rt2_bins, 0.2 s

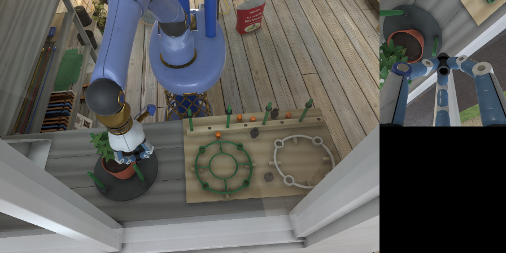R 587 -118 248, 0 1 -100, 96 26 0, 15, tips 0 -15 145, 14 8 145, -13 7 145. Base. Camera 920 60 887, -54 -3 -84, 5 100 -7

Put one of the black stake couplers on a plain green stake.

0 131 91 138 128 128 130 255 128 128 128 128 128 128 128 128 128 128 128 128
